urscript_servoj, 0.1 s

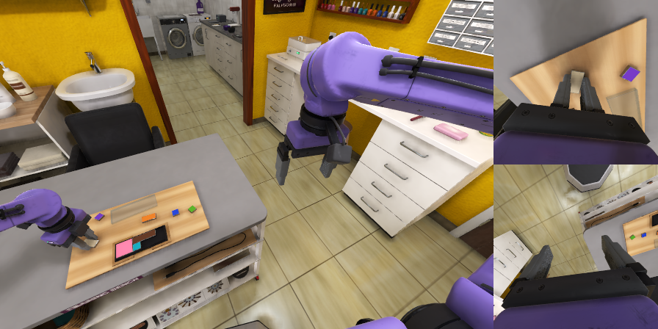R joints 151 52 60 117 -11 -116 96, 378 -193 324, 0 0 -100, 0 100 0, 94. L joints 133 59 18 96 -52 -67 -72, 485 429 25, 0 0 -100, 95 -32 0, 23. Torso joints 765. Base. Camera 130 -16 624, 70 -14 -70, -20 -98 0
servoj([2.6441, 0.9106, 1.0513, 2.0477, -0.1924, -2.0212, 1.6669]) # right
rq_move(0) # right
servoj([2.3240, 1.0321, 0.3213, 1.6840, -0.9011, -1.1676, -1.2646]) # left
rq_move(194) # left
set_torso([0.765])
set_base([0.000, 0.000, 0.0000])

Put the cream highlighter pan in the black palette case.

servoj([2.6452, 0.9120, 1.0512, 2.0491, -0.1920, -2.0217, 1.6674]) # right
servoj([2.3803, 1.0354, 0.3057, 1.7038, -0.8807, -1.2072, -1.2393]) # left
rq_move(210) # left
set_base([0.000, 0.000, 0.0004])
